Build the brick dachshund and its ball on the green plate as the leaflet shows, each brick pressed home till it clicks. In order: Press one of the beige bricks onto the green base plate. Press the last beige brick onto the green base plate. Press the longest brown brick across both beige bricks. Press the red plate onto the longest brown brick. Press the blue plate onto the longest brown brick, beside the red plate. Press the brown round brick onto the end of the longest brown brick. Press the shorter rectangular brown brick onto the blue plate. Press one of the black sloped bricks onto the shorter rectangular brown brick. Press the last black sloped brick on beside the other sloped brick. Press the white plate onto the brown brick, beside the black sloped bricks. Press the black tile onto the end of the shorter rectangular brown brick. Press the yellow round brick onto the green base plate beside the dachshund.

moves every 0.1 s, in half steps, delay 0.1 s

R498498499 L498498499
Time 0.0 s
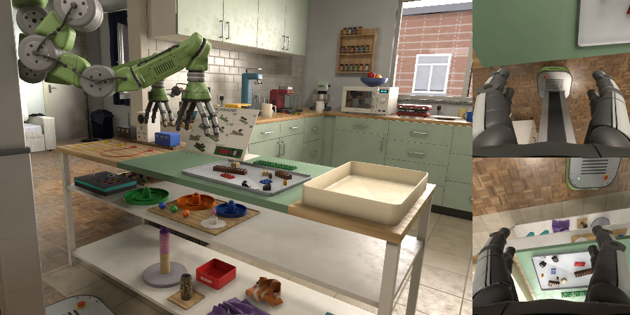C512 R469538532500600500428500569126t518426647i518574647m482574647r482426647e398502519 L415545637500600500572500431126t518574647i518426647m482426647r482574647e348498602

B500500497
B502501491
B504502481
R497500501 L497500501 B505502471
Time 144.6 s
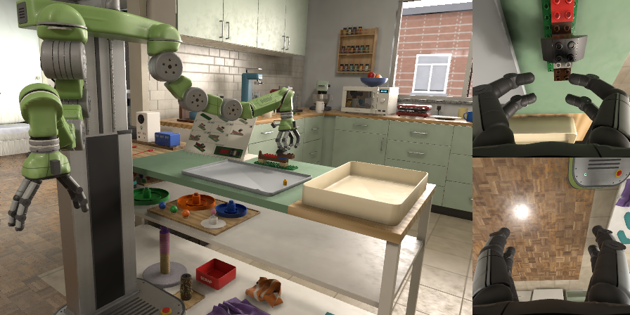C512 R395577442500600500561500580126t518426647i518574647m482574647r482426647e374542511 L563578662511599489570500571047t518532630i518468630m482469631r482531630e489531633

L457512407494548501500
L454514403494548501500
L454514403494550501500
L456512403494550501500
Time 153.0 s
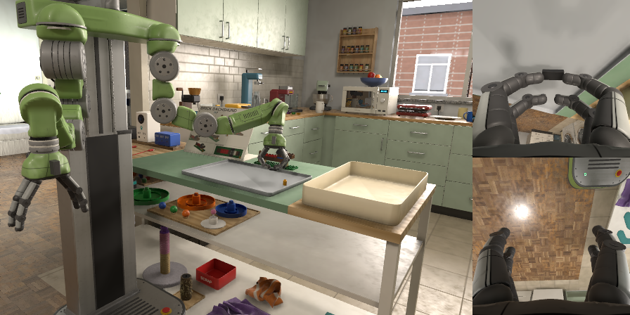C512 R395578442500600500561500580126t518426647i518574647m482574647r482426647e374542511 L541587605495597476599501484025t518523631i518481631m482487629r482513629e469543607

L547482595502450500500i500506497m500499500
L547482595502450498500t500496498r500501500
L545482593504450497500r500501501
L545480593504450499500i500505498m500499501
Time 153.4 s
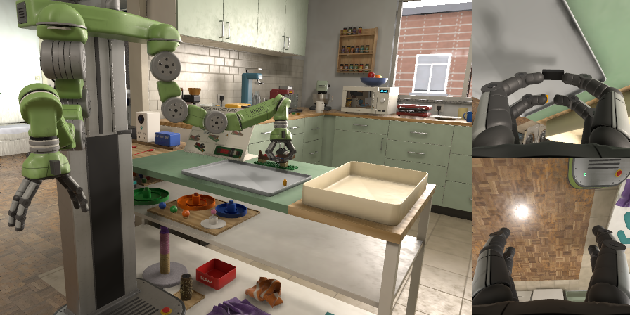C512 R395577442500600500561500580126t518426647i518574647m482574647r482426647e374542511 L553583628505597477596501526025t518523631i518481631m482486629r482512628e479539618

L547480593502452500500r500501501
L547482593502452500500
L547482591504452497500m500499500
L544482589504452497500t500497499r500501500
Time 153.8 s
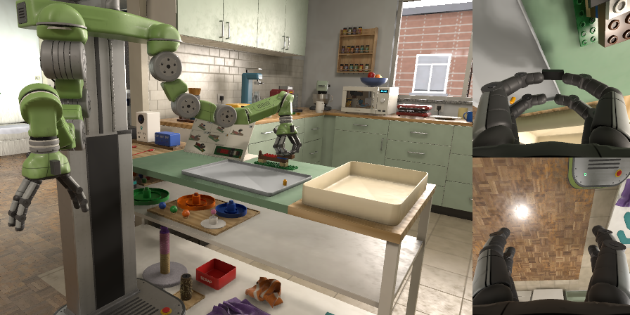C512 R395577442500600500561500580126t518426647i518574647m482574647r482426647e374542511 L564580649512597481581501559025t518522631i518481631m482485629r482513629e488533629

L540482580502456498500m500499500
L534484567502462498500
L524492550502472500500
L516502531502482500500t500496498i500506497m500501500r500499500
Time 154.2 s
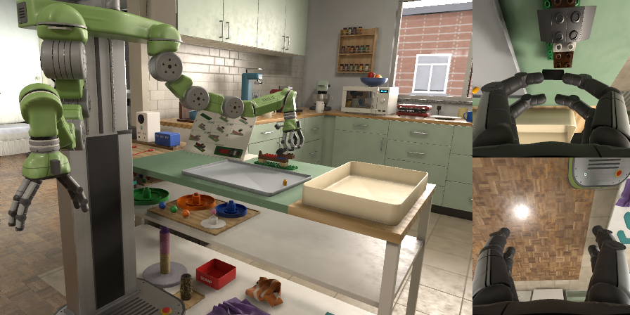C512 R395577442500600500561500580126t518426647i518574647m482574647r482426647e374542511 L572577664517598486561501579025t518523631i518481631m482485629r482514629e494524637

L509510515502490498500
L501516506
L498514500i500505498
L498506498502500500500
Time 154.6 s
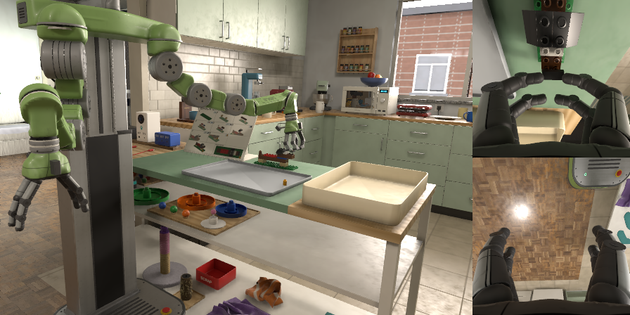C512 R395578442500600500561500580126t518426647i518574647m482574647r482426647e374542511 L574580666518598487557501582025t518523631i518481631m482486629r482513629e495523638

hold
hold
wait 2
L496496499
Lt500497498m500499500r500501500
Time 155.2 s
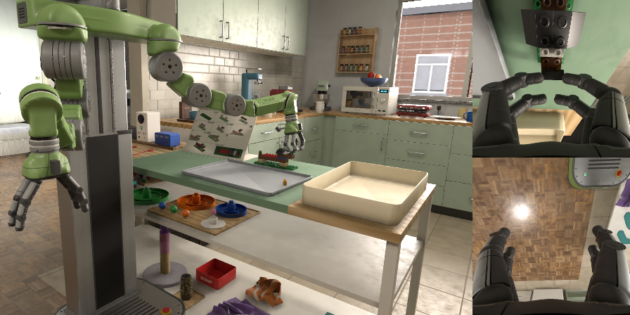C512 R395577442500600500561500580126t518426647i518574647m482574647r482426647e374542511 L574580666518598488557500582025t518522631i518481631m482486629r482513629e495524637

L496496499
hold
hold
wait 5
L496500499500502502500
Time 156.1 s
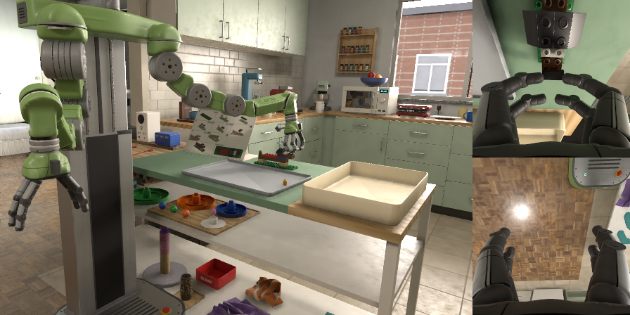C512 R395577442500600500561500580126t518426647i518574647m482574647r482426647e374542511 L573580666518598488557500582025t518523631i518481631m482485629r482514629e494524637

L493502497503502504500
L495502497
L495504497
L498502498
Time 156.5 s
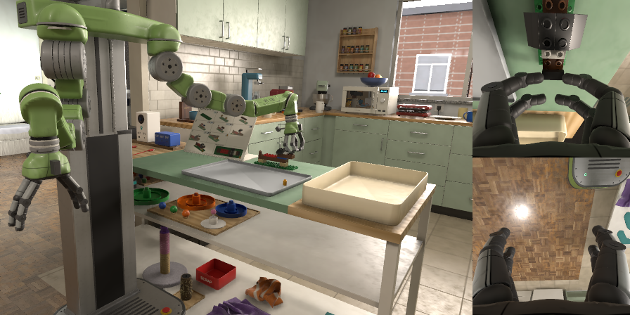C512 R395578442500600500561500580126t518426647i518574647m482574647r482426647e374542511 L573581666516598489558500582025t518523631i518481631m482485629r482514629e495524637

L498504498
L498504500
L496506501
hold
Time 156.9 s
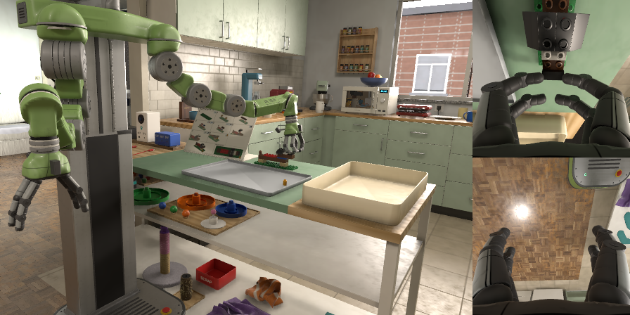C512 R395577442500600500561500580126t518426647i518574647m482574647r482426647e374542511 L573582666516598489558500582025t518523631i518481631m482485629r482514629e495524637

L496504499
Lt500496499i500506497m500501500r500499500
Li500507497m500502499r500498499
Lt500495499m500503499r500497499
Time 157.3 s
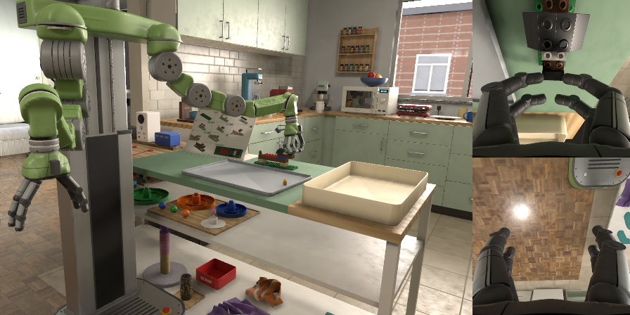C512 R395578442500600500561500580126t518426647i518574647m482574647r482426647e374542511 L573582666516598489558500582025t518523631i518481631m482485629r482513629e495524636

Li500508496
hold
L498506500
Li500507497r500501500
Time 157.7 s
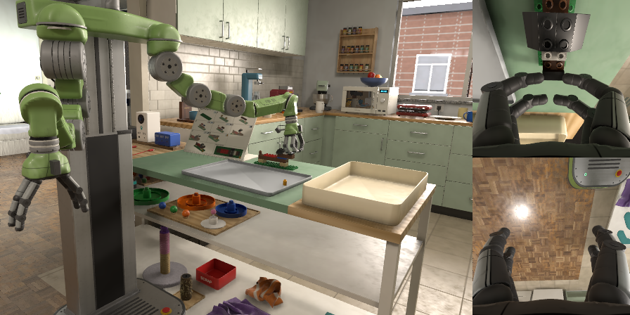C512 R395578442500600500561500580126t518426647i518574647m482574647r482426647e374542511 L573583666516598489558500582025t518523631i518482630m482488628r482511628e495524637

Lt500496498m500499500
L496504499i500506498m500498501r500502501
hold
Li500505499m500498501
Lt500497499
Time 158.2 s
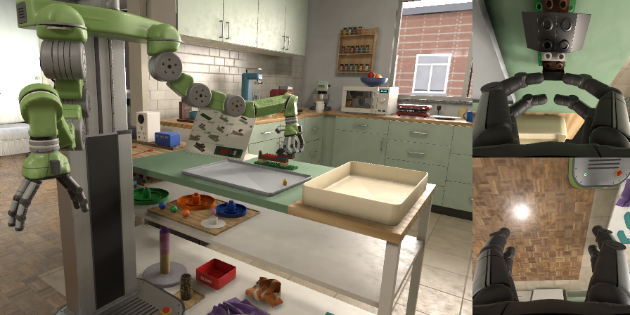C512 R395578442500600500561500580126t518426647i518574647m482574647r482426647e374542511 L573583666516598489558500582025t518523631i518482630m482486629r482513629e495524637

Li500505498
hold
L496504499t500496499i500506498m500501500
L496506499r500499500
Li500507497m500502499r500499499
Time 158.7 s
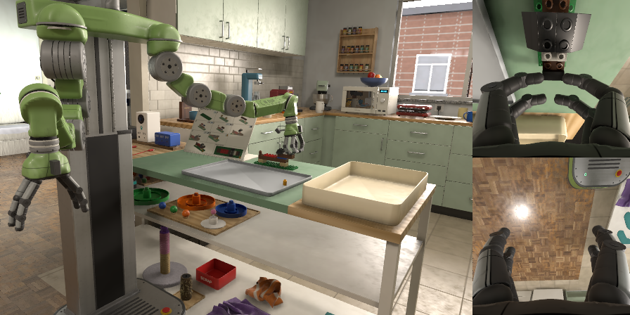C512 R395578442500600500561500580126t518426647i518574647m482574647r482426647e374542511 L573583666516598489558500582026t518523631i518482631m482485629r482513629e495524636

Lt500495498
hold
Lt500495499
hold
L496506499
Lt500496499i500505498
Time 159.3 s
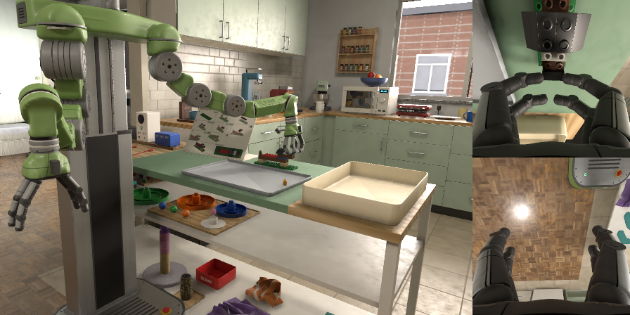C512 R395578442500600500561500580126t518426647i518574647m482574647r482426647e374542511 L573583666516598489558500582026t518523631i518481631m482487629r482512628e495524636

L496508499t500499500i500502500
Lt500501500i500499500m500499500r500501500
L496508499t500502500m500498500r500502500
Lt500503500i500497500m500497500r500503500
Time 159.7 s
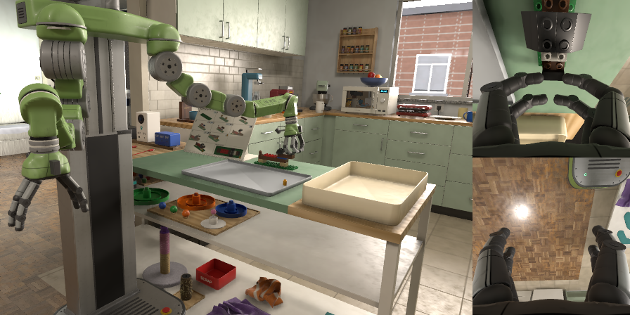C512 R395578442500600500561500580126t518426647i518574647m482574647r482426647e374542511 L573583666516598489558500582026t518523630i518481630m482487629r482512628e495524636

hold
hold
hold
hold
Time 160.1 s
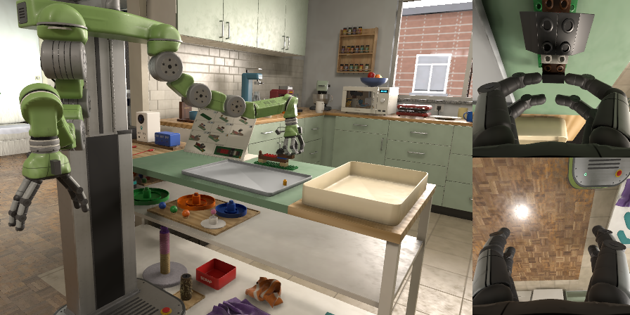C512 R395577442500600500561500580126t518426647i518574647m482574647r482426647e374542511 L573585666516598489558500582032t518526630i518479631m482484629r482515628e495525636

L498498500t500502500i500499500m500498500r500502500
L498500500t500506500i500493500m500489501r500512501
Lt500504501m500489502r500512502
Lt500501500m500490502r500511502
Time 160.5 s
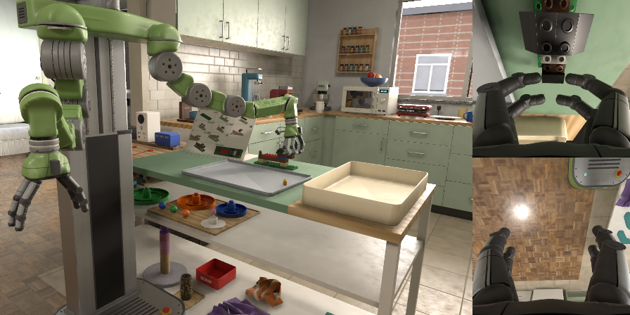C512 R395577442500600500561500580126t518426647i518574647m482574647r482426647e374542511 L573585666516598489558500582038t518530631i518476631m482479629r482520629e495525637

Lm500495501
hold
Lt500499500
hold
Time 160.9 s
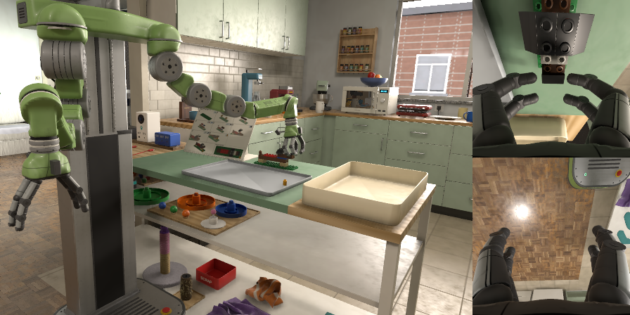C512 R395577442500600500561500580126t518426647i518574647m482574647r482426647e374542511 L573585666516598489558500582041t518529631i518472631m482472631r482528631e495525637

hold
L498484498
L496470499
L495466493500498500500
L492470481500494502500
